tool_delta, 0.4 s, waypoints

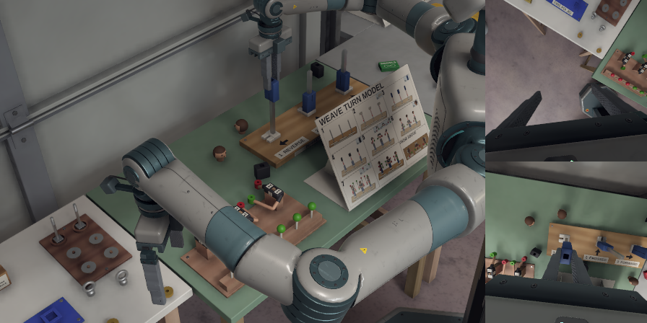R 31 1136 1683, 0 100 -1, 73 0 68, 24. L -186 977 843, 0 100 0, 17 0 99, 128. Base. Camera 1357, -3 65 76, 100 5 0

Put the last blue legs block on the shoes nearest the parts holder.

R500500585499500502490 L500501500500500500500 B500500500
